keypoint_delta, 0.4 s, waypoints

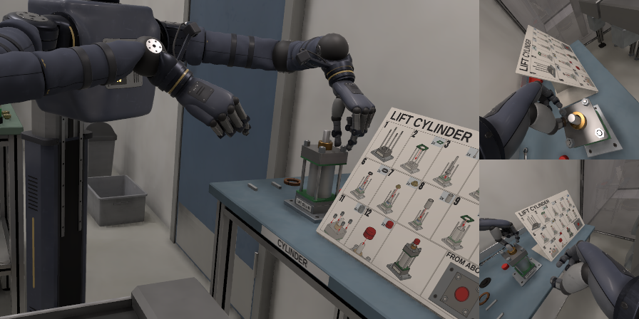R 16 221 1054, 48 71 52, 74 0 -68, 11, tips 15 28 124, 15 65 125, 6 43 74, -10 40 66, -21 39 60. L 254 257 1169, -6 100 -4, -56 0 83, 9, tips 15 -30 124, 15 -64 125, 7 -44 68, -10 -42 59, -21 -40 55. Base. Camera 427, 2 26 97, 100 -9 0

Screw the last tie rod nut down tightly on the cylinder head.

R500500500497501503504501497t500500500i500500500m500500500l499500500 L503504506493498477499498495t499501500i500500500m500500506r500502505l501502503 B500500500
